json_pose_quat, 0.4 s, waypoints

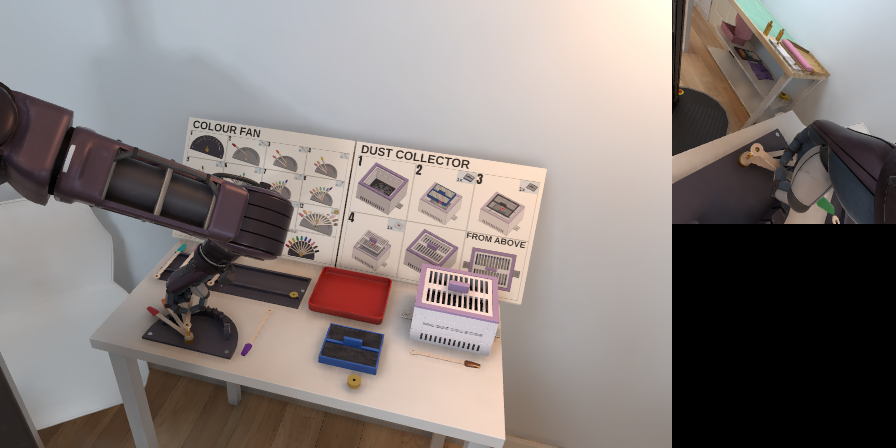R 204 -401 43, -2 0 -100, 55 84 -1, 0, tips 15 29 91, 16 45 92, 5 37 55, -9 34 50, -17 32 46. Base. Camera -502 -142 722, 63 -56 -55, -64 -76 5
{"arm": {"position": [0.204, -0.401, 0.043], "rotation": [0.010, -0.287, -0.958, 0.002], "gripper": 0.000, "thumb": [0.015, 0.029, 0.091], "index": [0.016, 0.045, 0.092], "middle": [0.005, 0.037, 0.055], "ring": [-0.009, 0.034, 0.050], "little": [-0.017, 0.032, 0.046]}, "base": [0.000, 0.000, 0.000]}

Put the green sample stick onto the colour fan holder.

{"arm": {"position": [0.204, -0.401, 0.031], "rotation": [0.006, -0.288, -0.958, 0.006], "thumb": [0.016, 0.034, 0.087], "index": [0.017, 0.040, 0.089], "little": [-0.017, 0.033, 0.046]}}
